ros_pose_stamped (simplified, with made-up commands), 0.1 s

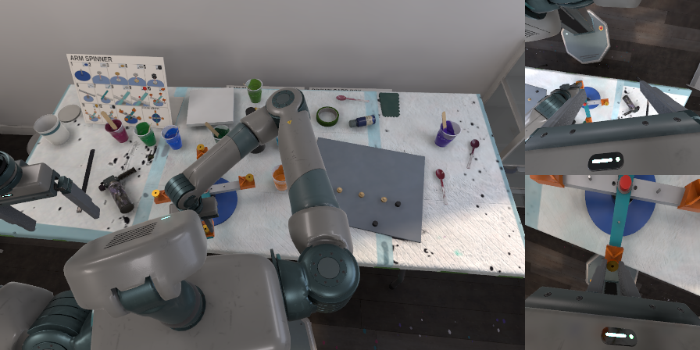R 369 39 130, 1 0 -100, -2 -100 0, 27. L 302 277 485, 0 0 -100, 0 100 0, 128. Base. Camera -55 -139 1098, 51 -3 -86, -18 -98 -7
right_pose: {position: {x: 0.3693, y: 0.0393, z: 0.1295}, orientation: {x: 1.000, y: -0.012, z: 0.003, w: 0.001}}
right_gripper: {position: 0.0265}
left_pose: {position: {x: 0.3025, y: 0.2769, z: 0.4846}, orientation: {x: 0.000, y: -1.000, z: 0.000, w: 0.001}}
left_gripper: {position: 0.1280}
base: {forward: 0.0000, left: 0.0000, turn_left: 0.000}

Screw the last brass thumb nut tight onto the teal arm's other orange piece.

right_pose: {position: {x: 0.3687, y: 0.0386, z: 0.1287}, orientation: {x: 0.940, y: -0.341, z: 0.002, w: 0.002}}
right_gripper: {position: 0.0003}
left_pose: {position: {x: 0.3027, y: 0.2768, z: 0.4845}, orientation: {x: 0.000, y: -1.000, z: 0.000, w: 0.000}}
